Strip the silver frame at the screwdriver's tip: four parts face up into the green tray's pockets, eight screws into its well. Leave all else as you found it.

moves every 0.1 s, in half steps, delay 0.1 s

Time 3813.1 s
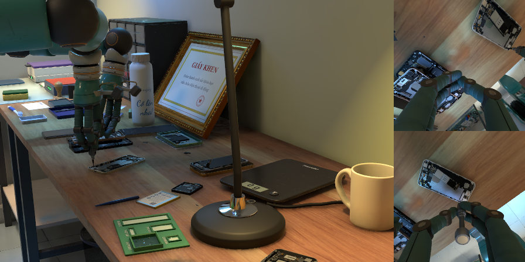C514 R436583551500600499479499402004t500489645i512510646m488511646e447510479 L438584589481595476467471410000t500505645i512497647m488495646e377529624

R500496498
R500488500
R500482502502506500500
R502488500502542500500e499486496
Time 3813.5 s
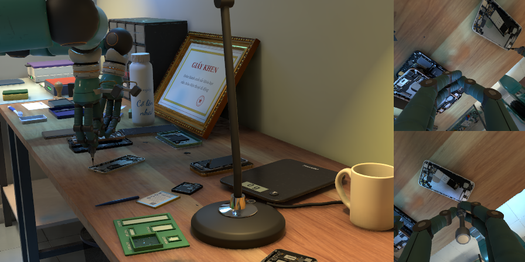C514 R436580551500600500477500403004t500489645i512510646m488511646e447508478 L438584589481595476467471410000t500505645i512497647m488495646e377529624

R502496498500580500500e500490498
R502500498500598500500
R502500498500602500500
R502498498500602500500e499492496
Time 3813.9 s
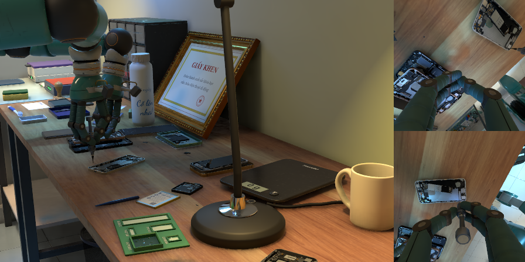C514 R437580550500600500429500430004t500489645i512510646m488511646e447507478 L438584589481595476467471410000t500505645i512497647m488495646e377529624

R502500498500604500500
R500500498500604500500
R499502496500602500500e500494498
R500500498500602500500
